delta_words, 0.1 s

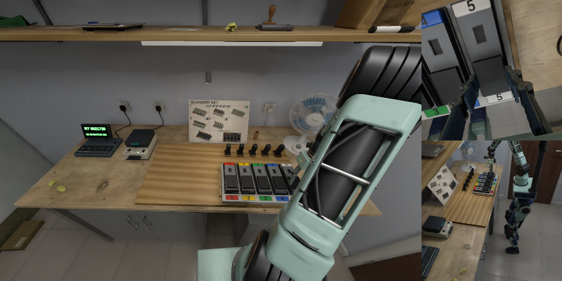R 424 604 381, 0 100 0, 100 0 -2, 49. Base. Camera 703, 0 67 75, 100 0 0

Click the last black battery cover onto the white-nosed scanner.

R down 1 open 10
